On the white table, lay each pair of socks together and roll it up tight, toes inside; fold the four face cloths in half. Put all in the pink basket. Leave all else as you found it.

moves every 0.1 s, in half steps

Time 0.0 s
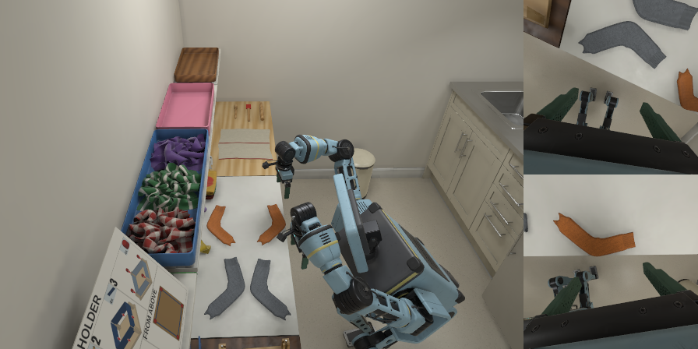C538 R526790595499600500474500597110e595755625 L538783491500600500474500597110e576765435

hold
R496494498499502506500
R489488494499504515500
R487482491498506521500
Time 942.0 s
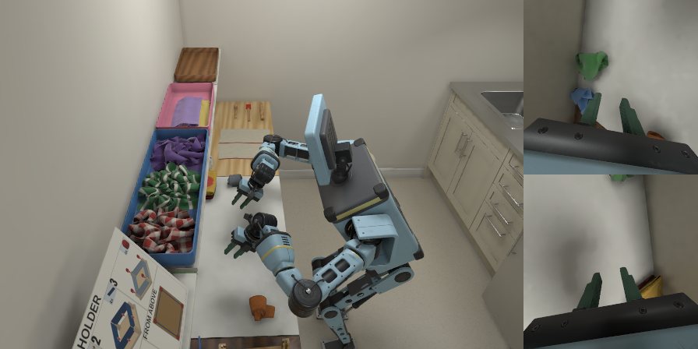C538 R473796569443582495418442498034e515765648 L469794498439579497579561504034e537766432

R467544460494500503500 L449540477499500506500
R467544460494500503500 L449540477501500507500
R467544460494500506500 L449540477501500507500
R469544461495500504500e493536467 L451538478501500507500
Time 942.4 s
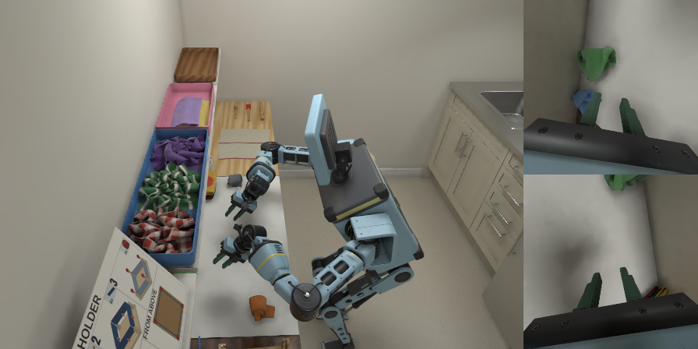C538 R466806560440580492420440501034e513772642 L458802493435576496576565504034e538771432

R476536469496500503500 L461530484499502506500
R482524479496500503500 L474522489500500504500
R492512489 L487510495501500503500
hold
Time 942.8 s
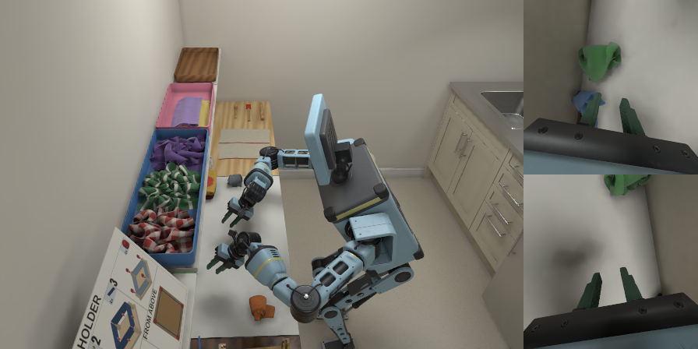C538 R463810556439579490421439502034e512776637 L453806491433574497574567503034e538774432

hold
hold
L493504496501504503500
L486508492502510505500
L477512488502516505500
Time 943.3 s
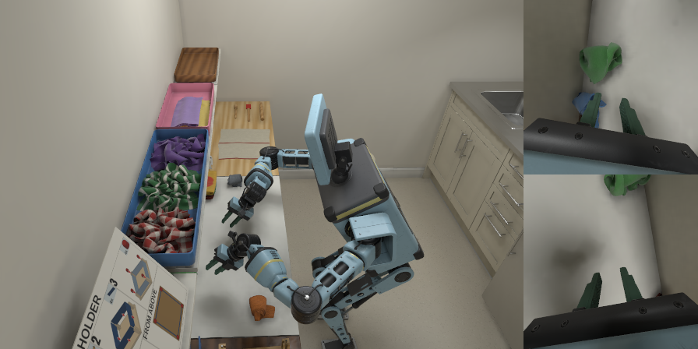C538 R463810556439579490421439502034e512776637 L452807490432573499573568501034e539774431

L472514485502520508500
L472516485504522509500
L472516485504522509497
L471516487504522509497
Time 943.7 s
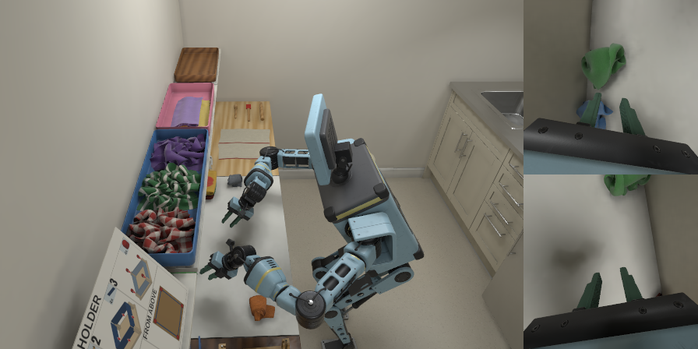C538 R463810556439579490421439502034e512776637 L445810487428569512568573491032e542777428

L471518487502522508500
R498500499 L472516485502522510500
L472514485503522511500
L472516485504522509500
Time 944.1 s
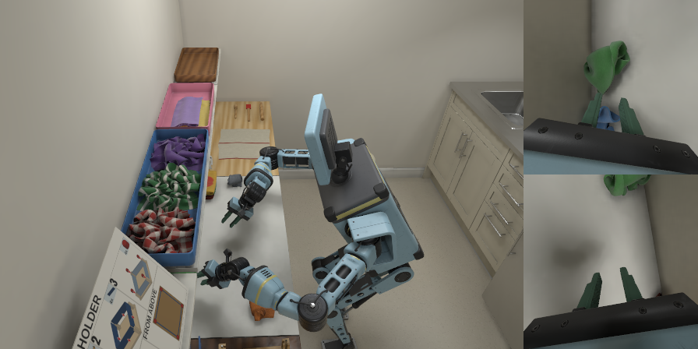C538 R463810556439579490421439502034e512776637 L439814483427563525561577482031e544778427

L472518485504520509500
L472516485504520509500
L472516485502522510497
L472514485502522510500
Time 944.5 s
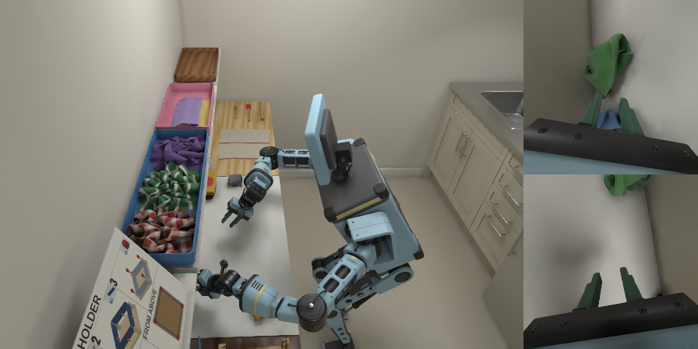C538 R463810556439579490421439502034e512776637 L433818480428558539552581474029e543780428

L474514486502520510500
L478512486502516508500
L486508492502512505500
L493504496
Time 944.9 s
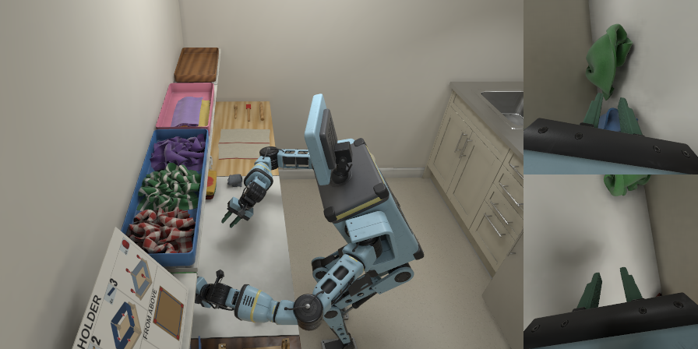C538 R463810556439579490421439502034e512776637 L428820477431553548544585470028e541785432

hold
hold
hold
L498502504
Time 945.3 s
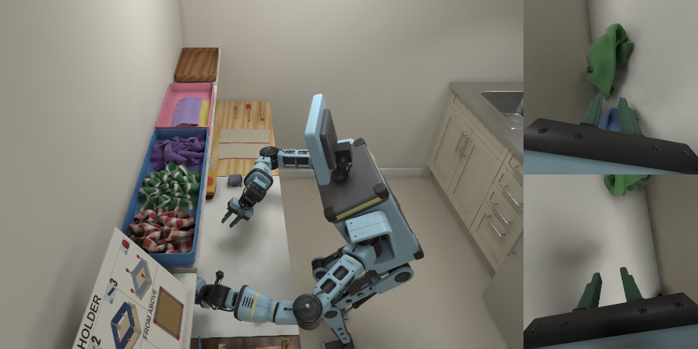C538 R463810556439579490421439502034e512776637 L428821477431553549544585470028e541785432

L495506509
L492512514
L491516516500500500503
L491514518
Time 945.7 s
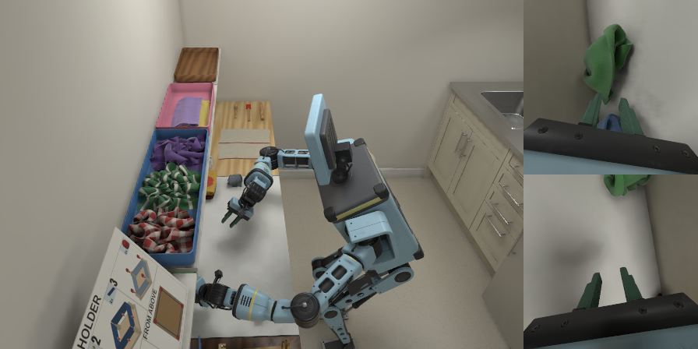C538 R463810556439579490421439502034e512776637 L426823480431553549544585470031e539786434

L489512517
L486510517499500502500
L484508517
L483506516
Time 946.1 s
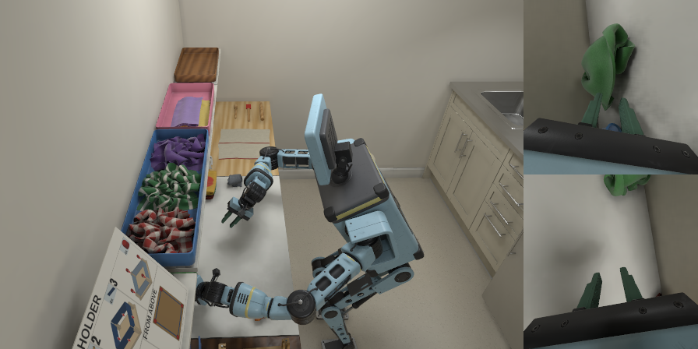C538 R463810556439579490421439502034e512776637 L423825484430553549543585469031e537788438

L481504515
L479502514
L481500515
L484500512
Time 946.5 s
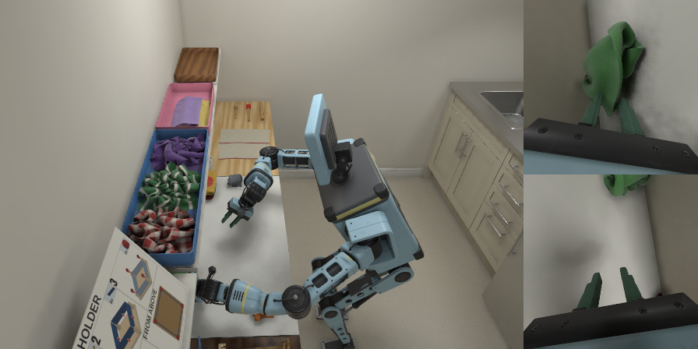C538 R463810556439579490421439502034e512776637 L419826487431553549543585469031e533789443

L487500507
hold
hold
L500500500500500500497
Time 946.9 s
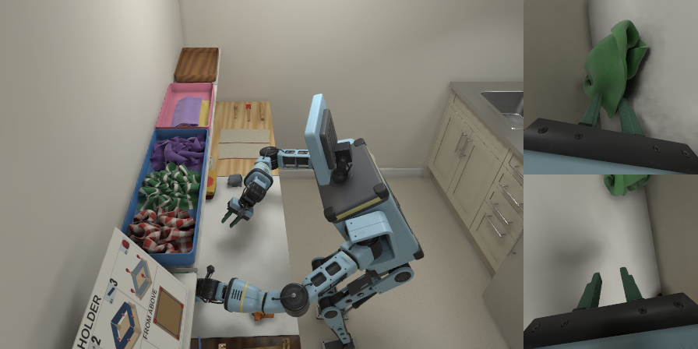C538 R463810556439579490421439502034e512776637 L418826488430553549543585469031e532789446

hold
hold
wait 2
L500500500500500500496
hold
